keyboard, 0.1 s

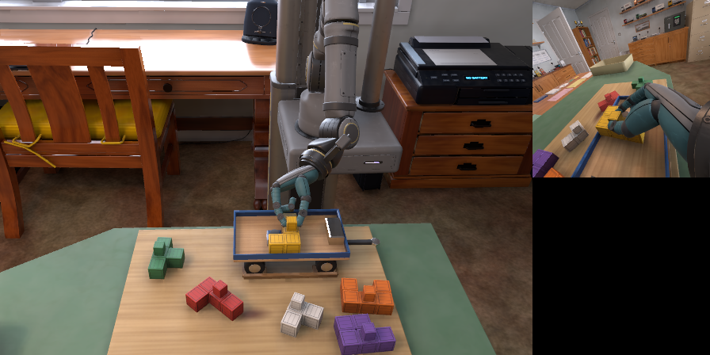R 54 556 646, 3 49 -87, -100 1 -3, 4, tips 13 25 104, 14 50 106, 5 33 57. Camera 1519, 1 58 81, 100 -2 0

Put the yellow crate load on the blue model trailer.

> d1 f2 x4
